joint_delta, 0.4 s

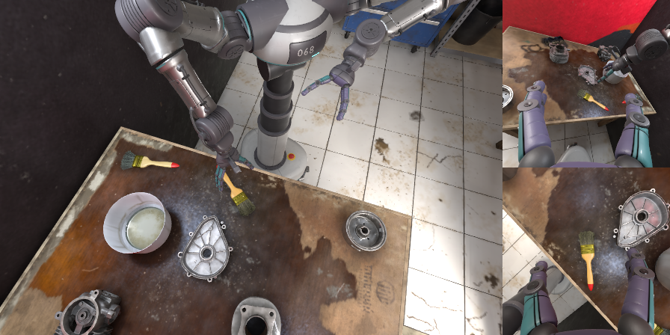R joints 161 41 -13 123 -67 -21 111, 311 -307 203, 34 5 -94, 14 -99 0, 83, tips 0 -50 96, 8 49 97, -8 49 97. L joints 123 30 69 132 32 27 15, 293 -68 340, 40 -82 -40, -81 -52 26, 83, tips 0 50 96, 8 -49 97, -8 -49 97. Torso joints 325. Camera 556 -371 796, -38 17 -91, 44 90 -1

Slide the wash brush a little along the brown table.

R514504502501507485493500 L514499500496517492495500 T458
